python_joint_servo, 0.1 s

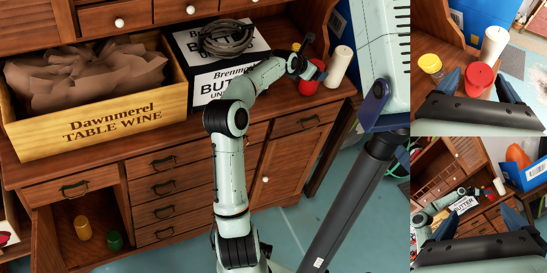R joints 2 -50 -1 133 65 49 110, 207 -131 970, 71 69 -14, 61 -70 -37, 94. L joints 22 18 38 81 -12 26 154, 556 157 816, 73 -37 -57, -46 -89 0, 78. Torso joints 125. Camera -551 139 1763, 58 19 -79, 39 -92 7
right.servo_j([0.038, -0.870, -0.013, 2.319, 1.141, 0.849, 1.929])
right.gripper.move(0.094)
left.servo_j([0.393, 0.315, 0.658, 1.405, -0.209, 0.452, 2.682])
left.gripper.move(0.078)
torso.move(0.125)

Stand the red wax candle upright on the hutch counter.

left.servo_j([0.400, 0.306, 0.664, 1.407, -0.202, 0.458, 2.679])
